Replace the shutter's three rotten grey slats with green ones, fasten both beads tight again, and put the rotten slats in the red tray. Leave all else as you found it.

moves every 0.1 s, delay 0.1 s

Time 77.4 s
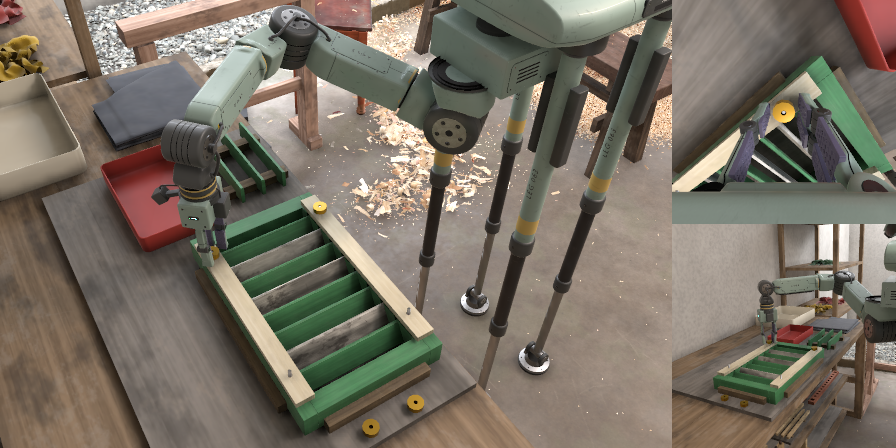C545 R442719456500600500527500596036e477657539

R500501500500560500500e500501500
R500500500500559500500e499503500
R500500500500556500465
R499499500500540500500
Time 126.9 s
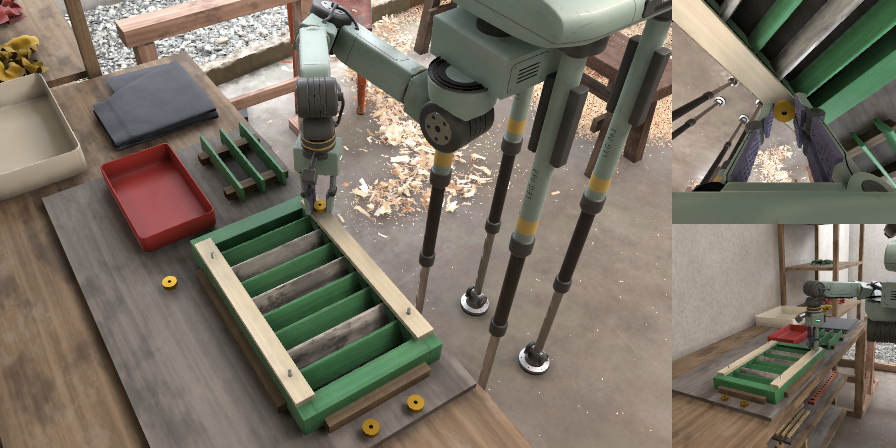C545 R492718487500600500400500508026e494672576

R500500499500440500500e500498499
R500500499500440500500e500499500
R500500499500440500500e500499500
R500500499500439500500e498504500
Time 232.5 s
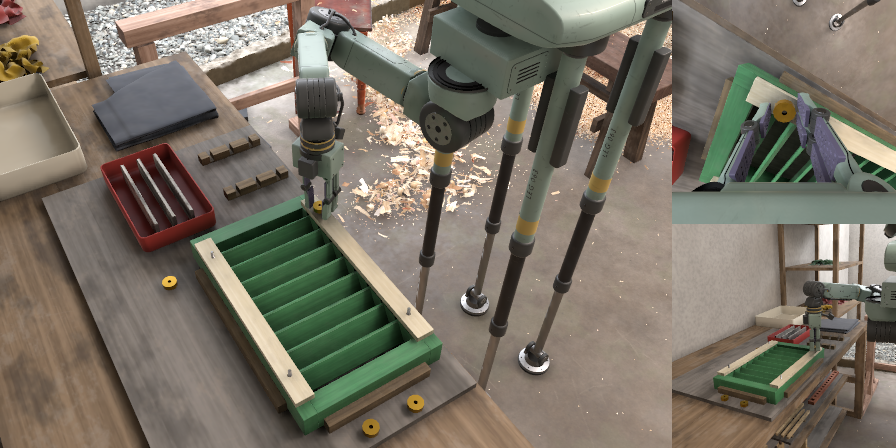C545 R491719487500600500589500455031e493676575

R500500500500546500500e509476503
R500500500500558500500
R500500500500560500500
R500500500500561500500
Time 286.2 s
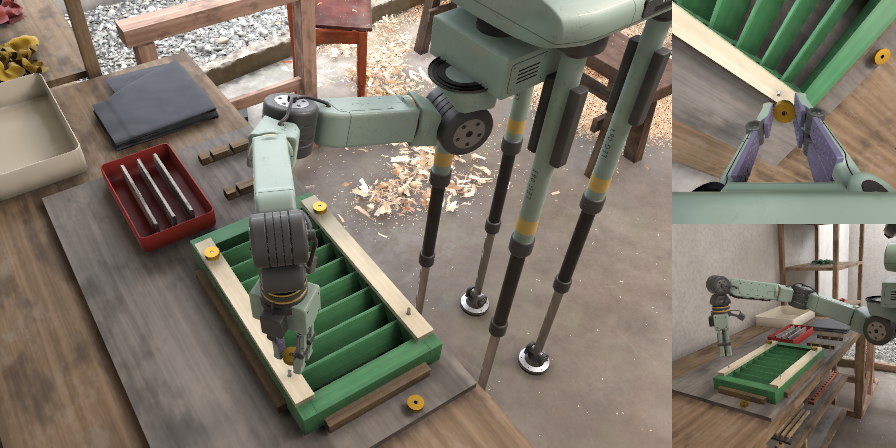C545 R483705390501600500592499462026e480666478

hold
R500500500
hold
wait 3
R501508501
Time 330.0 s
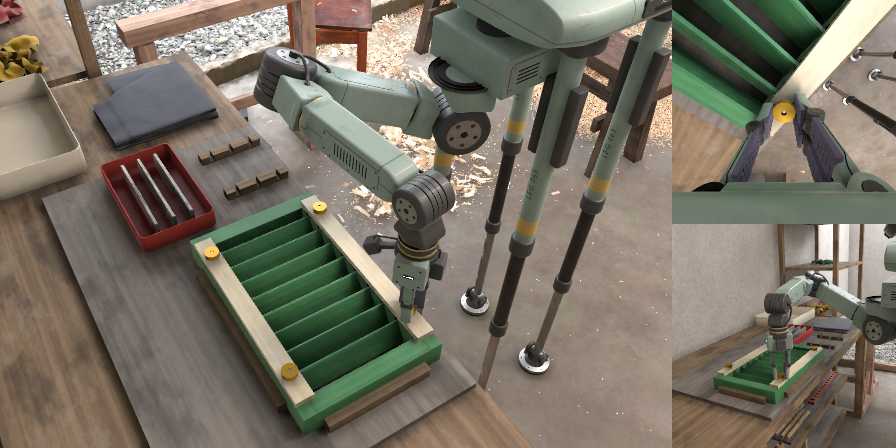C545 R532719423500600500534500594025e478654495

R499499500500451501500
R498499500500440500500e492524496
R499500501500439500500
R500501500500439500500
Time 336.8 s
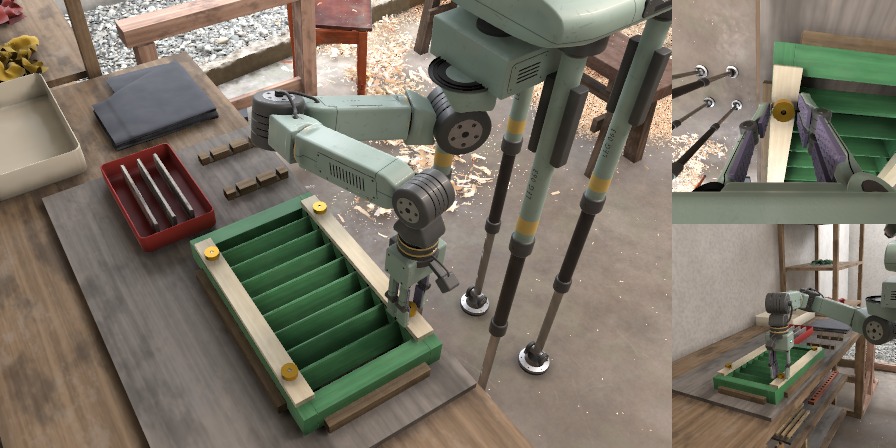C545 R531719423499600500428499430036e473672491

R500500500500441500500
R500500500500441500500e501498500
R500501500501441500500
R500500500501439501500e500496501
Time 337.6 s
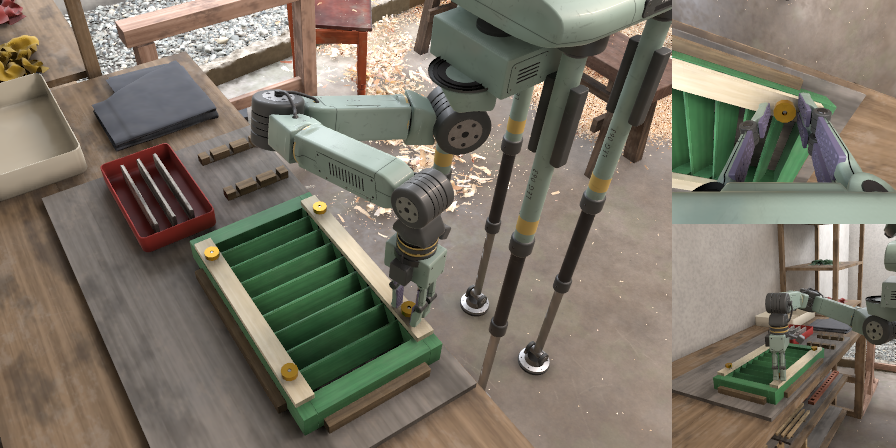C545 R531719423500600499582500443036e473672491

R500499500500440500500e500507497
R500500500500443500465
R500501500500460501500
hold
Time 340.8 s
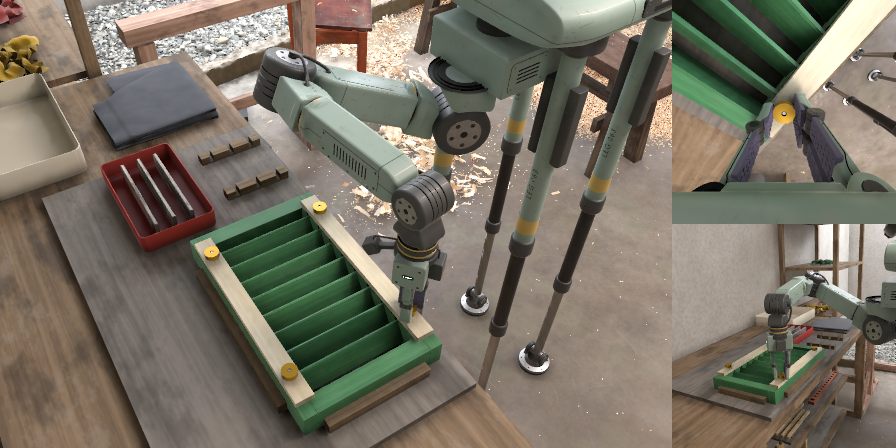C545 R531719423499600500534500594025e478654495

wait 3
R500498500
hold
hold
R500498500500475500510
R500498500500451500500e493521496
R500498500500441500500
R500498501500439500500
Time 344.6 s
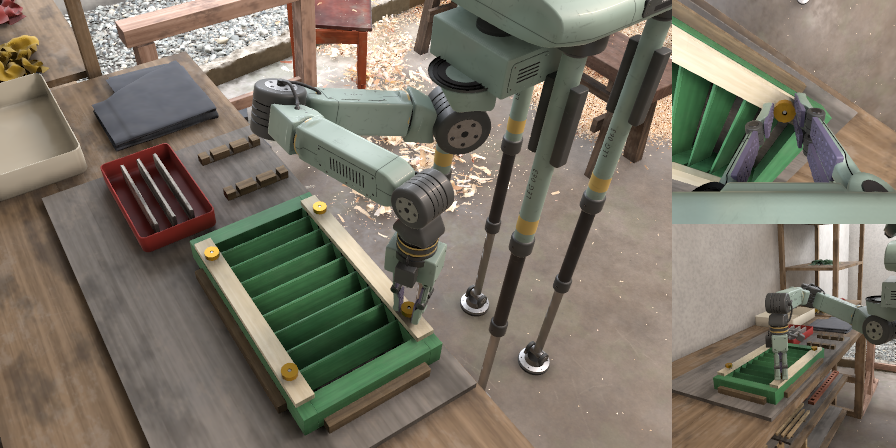C545 R531719423500600500583500445026e474667492

R499500499499560500500
R499500499499561500500
R499500499499560500500e502492503
R499500499499561500500e501496502
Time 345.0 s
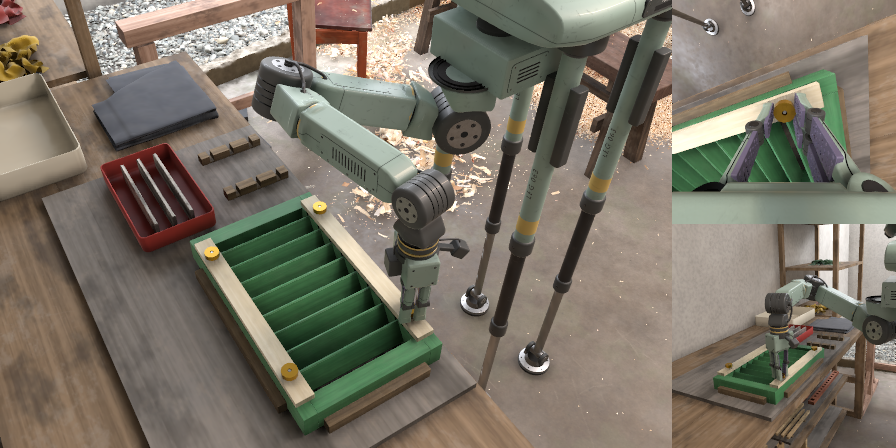C545 R531719423500600500509500400026e476658495

R499500499499561500500e499503500
R499500499499560501500e500499501
R499500499499560501500e499502500
R498500499499561501500e500498501
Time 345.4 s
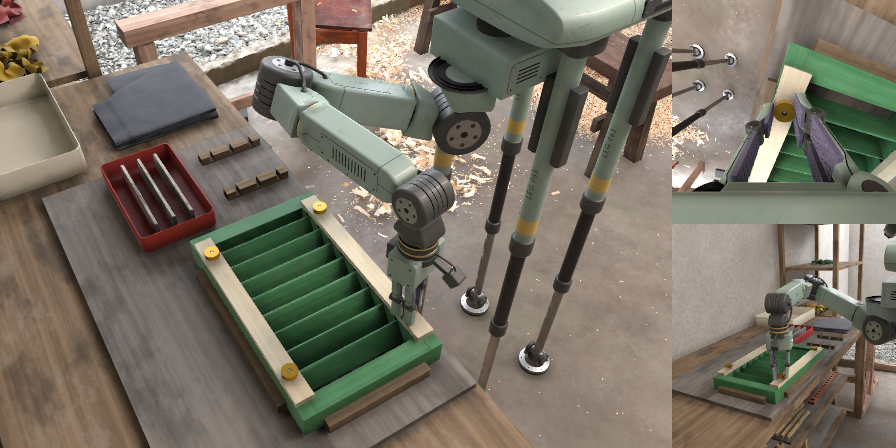C545 R532719423500600500427500431026e476658495

R498500500499560501500e499502500
R498500500499561501500e500498502
R498500500499561501500e500502499
R498500500500561501500e501497500
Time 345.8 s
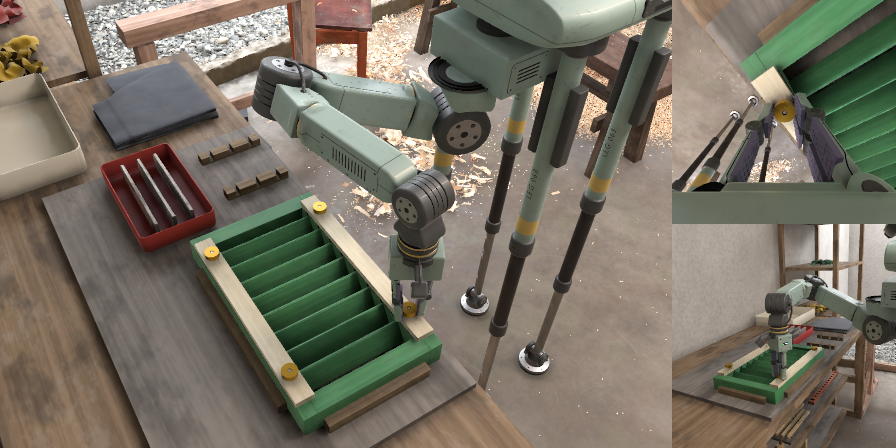C545 R532719423500600500401500513026e476658495

R498500500500561500500e500500500
R499500500500561500500e501497501
R499500501500560500500e499502500
R499500501500559500500e500501500
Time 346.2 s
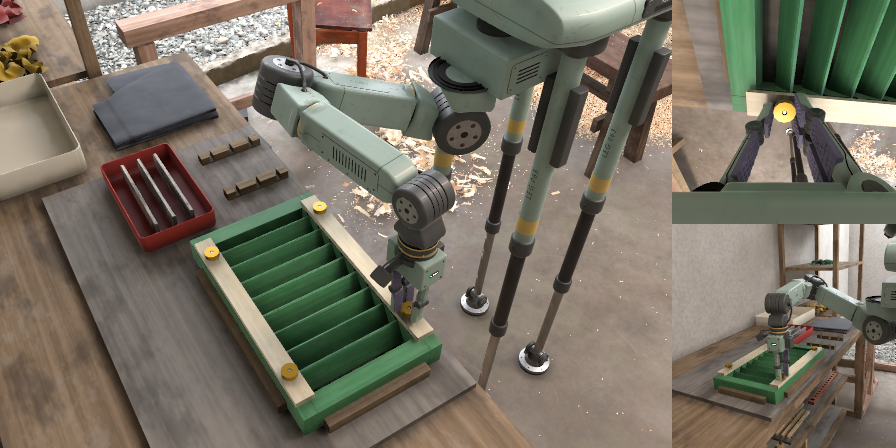C545 R531719423499600500450500586026e477658494

R499500501500551500500
R499500501500540500500e501496502
R499500501500522501500
R499500501500507501500
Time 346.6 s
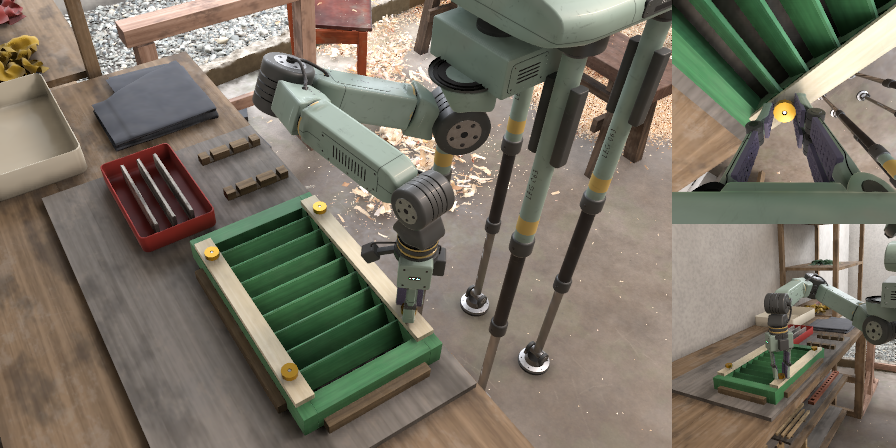C545 R531719423500600500515500599026e477656495

R499500501500502500500
hold
R499500501500502500500
R499500501500509501500
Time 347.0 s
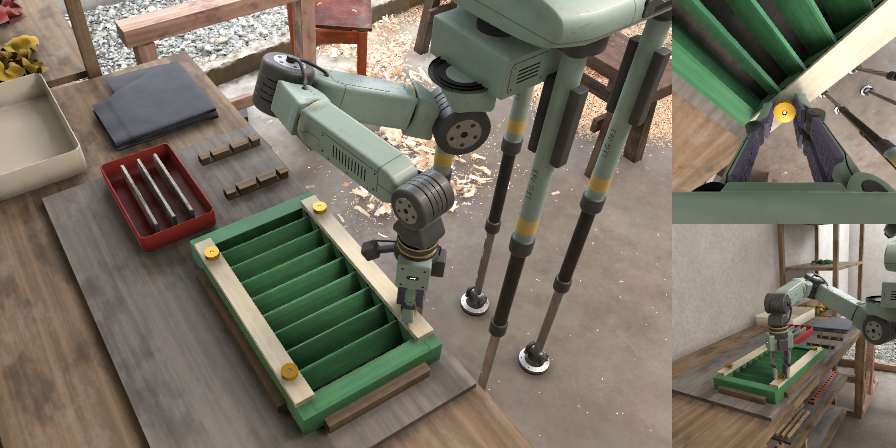C545 R531719423500600500518500598026e477656495

R499500501500517501500e501496501
R499500501500514500500
hold
hold
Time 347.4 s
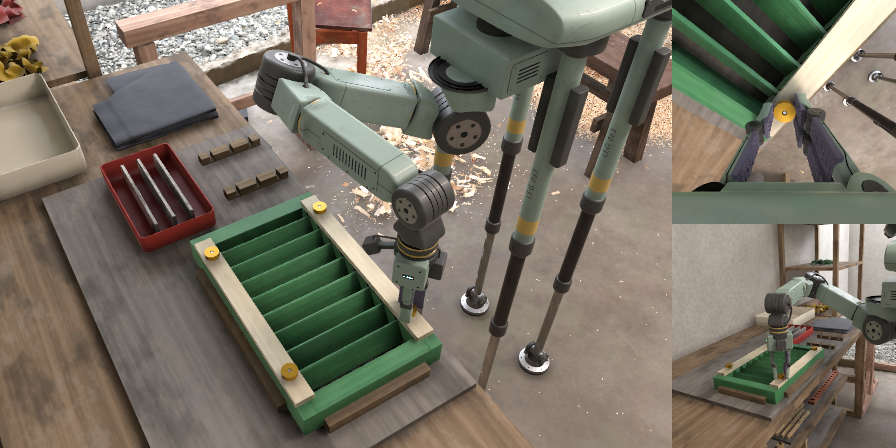C545 R531719423500600500534500594026e477655495

R500500501500500500512
hold
R500500500
hold
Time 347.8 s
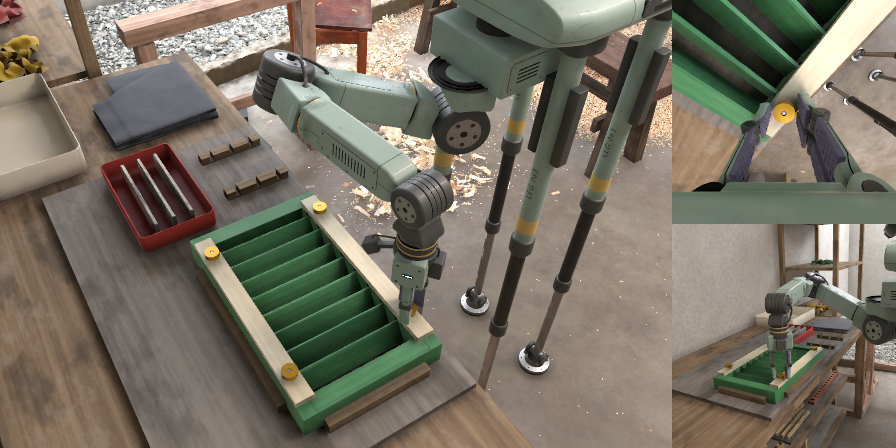C545 R531719423500600500534500594037e477655495

hold
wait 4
R500501500
hold
hold
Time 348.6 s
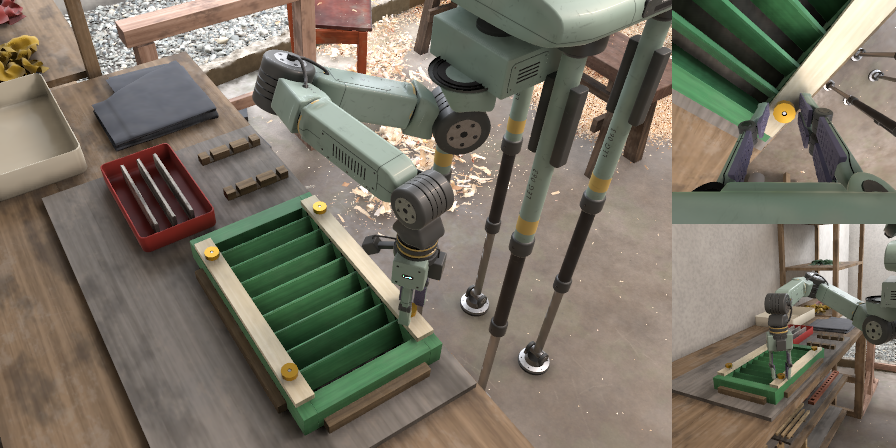C545 R531719423500600500534500594038e477656495

hold
R500489500
R500476500500500500540
R502462501500500501540
R505453503500500501540
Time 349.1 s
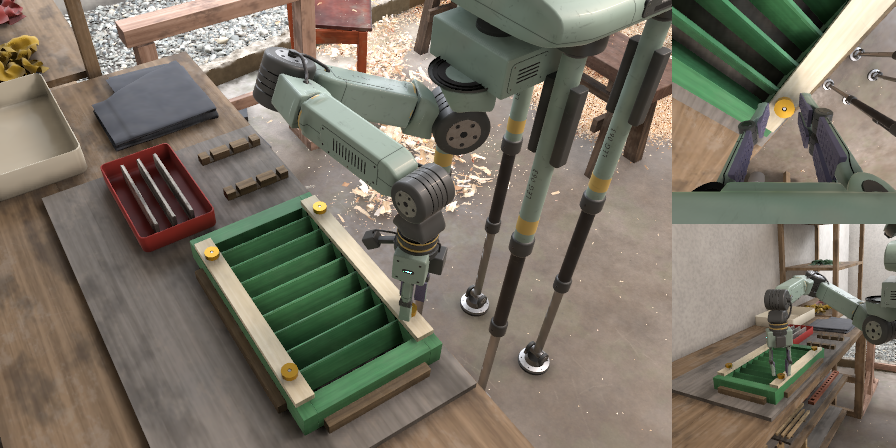C545 R531716423500600500534500594038e478653496

R506448504500500500540
R506451504501500500538e509483501
R505463503
R504476502
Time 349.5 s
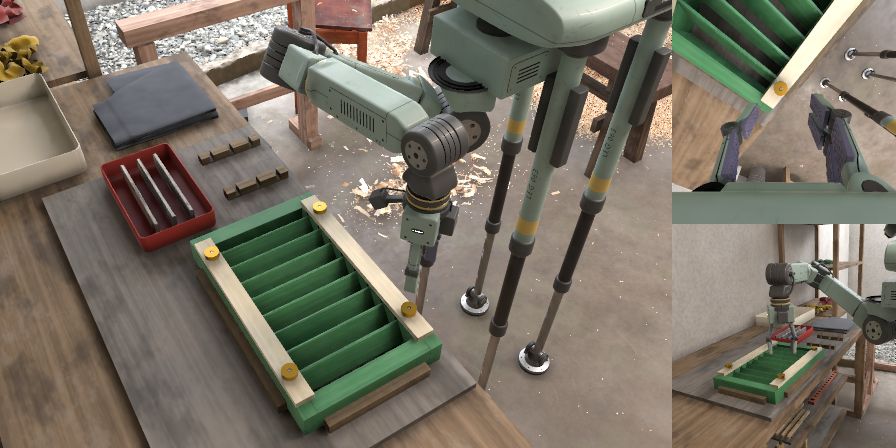C545 R533693424499600500534501594070e482644497

R502488501
hold
hold
hold
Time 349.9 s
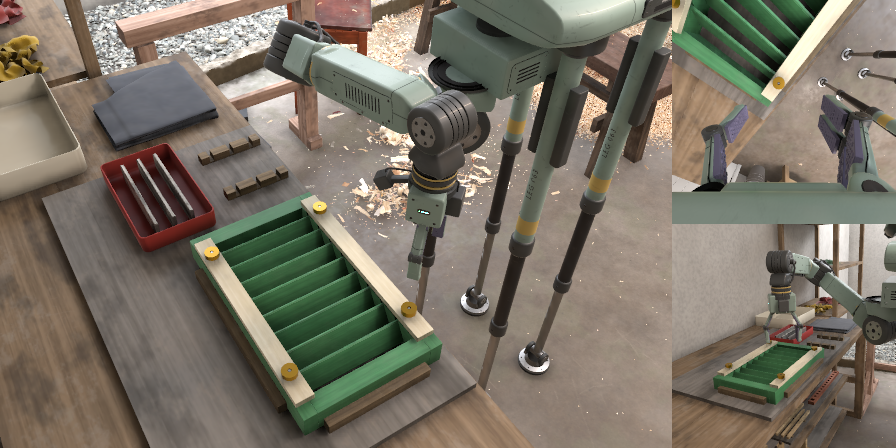C545 R534687425499600500534500594090e483642497

hold
hold
hold
hold
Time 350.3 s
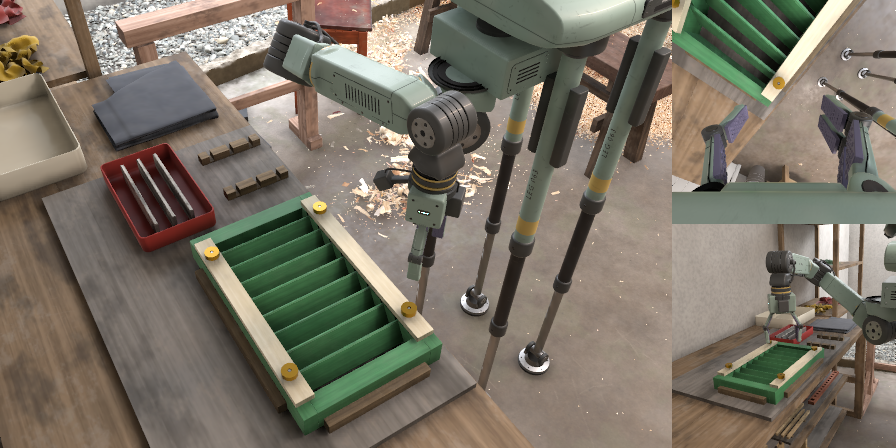C545 R534687425499600500534500594090e483642497

hold
hold
hold
hold
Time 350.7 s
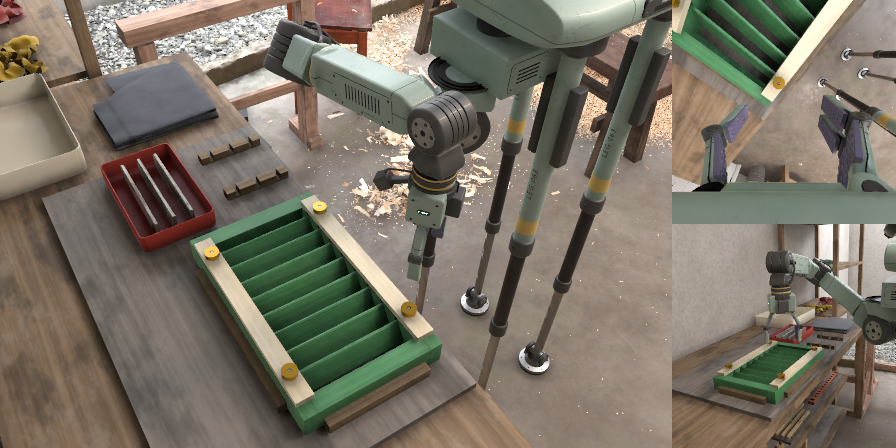C545 R534687425499600500534500594090e483642497

done
